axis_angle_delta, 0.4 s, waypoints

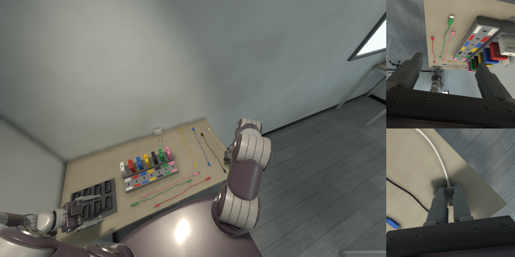R 359 -451 12, 14 -10 -98, -59 -80 -1, 15. L 321 301 193, 15 -66 -73, 99 8 13, 94. Base. Camera 14 -31 915, 61 -26 -75, -39 -92 0

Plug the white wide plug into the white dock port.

right position: -0.5 1.5 0.0; rotation: 0.00 0.00 -1.00 44.7; gripper: 0.0
left position: 0.0 0.0 0.0
base: 0.0 0.0 0.0
